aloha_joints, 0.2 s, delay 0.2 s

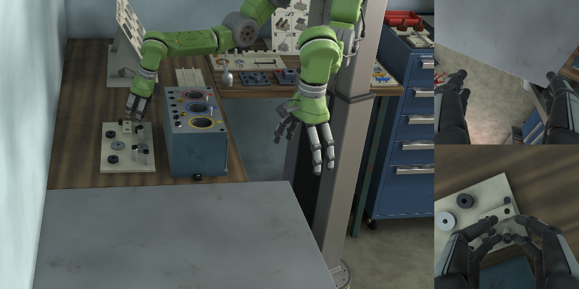R joints 0 -20 53 61 139 101 -77, 500 -240 59, 18 -17 -97, -69 -72 0, 26, tips 18 -21 147, 18 21 146, -18 16 147, -18 -15 146. L joints 40 -8 92 32 66 -155 116, 417 480 291, 0 0 -100, 0 -100 0, 126, tips 18 74 147, 18 -74 147, -18 -74 147, -18 74 147. Torso joints 847. Base. Camera 1255 1392 1017, -47 -72 -51, -85 52 6
[0.699, -0.143, 1.607, 0.552, 1.158, -2.710, 2.029, 1.00, 0.018, 0.074, 0.147, 0.018, -0.074, 0.147, -0.018, -0.074, 0.147, -0.018, 0.074, 0.147, 0.001, -0.342, 0.923, 1.071, 2.425, 1.767, -1.351, 0.21, 0.018, -0.021, 0.147, 0.018, 0.021, 0.146, -0.018, 0.016, 0.147, -0.018, -0.015, 0.146, 0.847, 0.000, 0.000, 0.000]

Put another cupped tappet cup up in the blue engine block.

[0.699, -0.142, 1.606, 0.552, 1.158, -2.710, 2.030, 1.00, 0.018, 0.074, 0.147, 0.018, -0.074, 0.147, -0.018, -0.074, 0.147, -0.018, 0.074, 0.147, 0.002, -0.344, 0.930, 1.073, 2.420, 1.777, -1.357, 0.20, 0.018, -0.021, 0.147, 0.018, 0.022, 0.147, -0.018, 0.006, 0.145, -0.018, -0.005, 0.145, 0.847, 0.000, 0.000, 0.000]
